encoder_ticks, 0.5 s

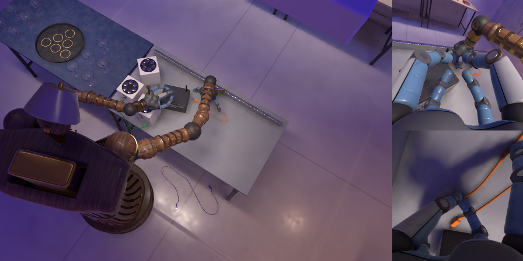R joints 52 62 -80 53 62 -80 -152, 766 -563 798, 0 0 -100, -88 47 0, 0, tips 0 0 179, 122 0 174, 0 13 176, -122 0 174. L joints 13 53 -96 111 -15 -57 -131, 618 -321 1066, 70 -67 -24, -9 -42 90, 34, tips 0 27 179, 27 0 179, 0 -27 179, -27 0 179. Torso joints 401. Base. Camera -278 -612 2877, 35 3 -93, 22 -97 5
2640,2749,1139,2646,2749,1138,324,0,0,0,179,122,0,174,0,13,176,-122,0,174,2201,2647,956,3312,1881,1396,561,34,0,27,179,27,0,179,0,-27,179,-27,0,179,401,0,0,2048

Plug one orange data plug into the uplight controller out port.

2643,2747,1140,2639,2745,1142,325,25,0,-23,179,145,0,159,0,24,179,-145,0,158,2201,2647,957,3312,1881,1396,561,34,0,27,179,27,0,179,0,-27,179,-27,0,179,401,0,0,2048
